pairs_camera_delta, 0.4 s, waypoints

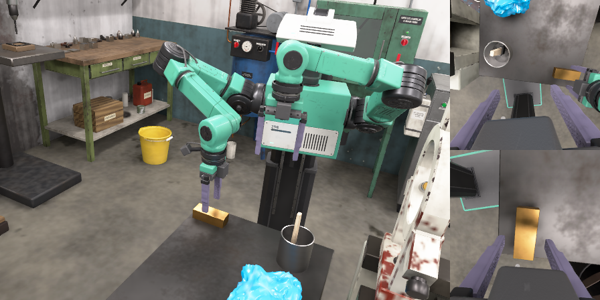R -40 148 1051, -5 88 48, -43 41 -80, 63. L 126 5 886, -9 90 42, -98 -16 15, 80. Camera 646, 9 -90 -42

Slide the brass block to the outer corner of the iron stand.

R: position x=+3 y=-33 z=-17 rotation rx=+0.2 ry=+0.0 rz=+0.0 | L: position x=+0 y=+0 z=+0 rotation rx=-0.1 ry=+0.0 rz=+0.1
